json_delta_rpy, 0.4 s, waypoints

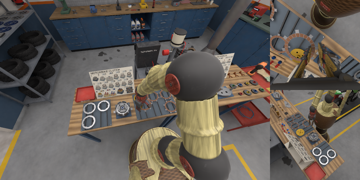R 376 63 130, 1 -1 -100, -61 79 -2, 25. Base. Camera 44 178 926, 55 -11 -83, -20 -98 0

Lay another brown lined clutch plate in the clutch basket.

{"arm": {"position": {"x": 42.7, "y": 141.0, "z": 16.1}, "rotation": {"roll": 1.2, "pitch": 0.5, "yaw": -27.8}, "grip": 0.15}}
